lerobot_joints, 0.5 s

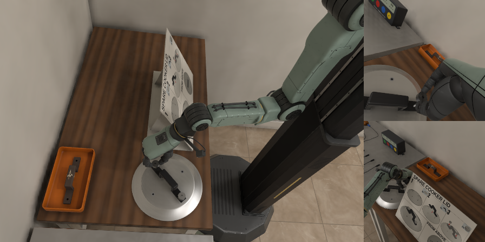R joints -20 -9 111 -1 -65 3, 488 168 948, 0 0 -100, 95 31 1, 8, tips 20 38 148, 21 77 150, 8 53 77, -14 50 69. Torso joints 834. Base. Camera 499 588 1862, -9 -55 -83, -99 -3 13
{"j1.pos": -20.5, "j2.pos": -8.7, "j3.pos": 111.1, "j4.pos": -1.5, "j5.pos": -65.2, "j6.pos": 2.6, "grip.pos": 7, "thumb_x.pos": 19.7, "thumb_y.pos": 37.7, "thumb_z.pos": 148.1, "index_x.pos": 20.5, "index_y.pos": 77.4, "index_z.pos": 149.7, "middle_x.pos": 8.3, "middle_y.pos": 52.5, "middle_z.pos": 76.8, "ring_x.pos": -13.5, "ring_y.pos": 50.1, "ring_z.pos": 69.3, "t1.pos": 833.6, "forward.pos": 0.0, "left.pos": 0.0, "turn_left.pos": 0.0}

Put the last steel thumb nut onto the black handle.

{"j1.pos": -18.8, "j2.pos": -9.5, "j3.pos": 109.2, "j4.pos": 0.3, "j5.pos": -62.8, "j6.pos": -0.3, "grip.pos": 0, "thumb_x.pos": 20.8, "thumb_y.pos": 53.1, "thumb_z.pos": 143.5, "index_x.pos": 22.6, "index_y.pos": 62.2, "index_z.pos": 144.7, "middle_x.pos": 8.3, "middle_y.pos": 53.4, "middle_z.pos": 76.6, "ring_x.pos": -13.5, "ring_y.pos": 50.9, "ring_z.pos": 67.6, "t1.pos": 833.6, "forward.pos": 0.1, "left.pos": 0.0, "turn_left.pos": 0.0}
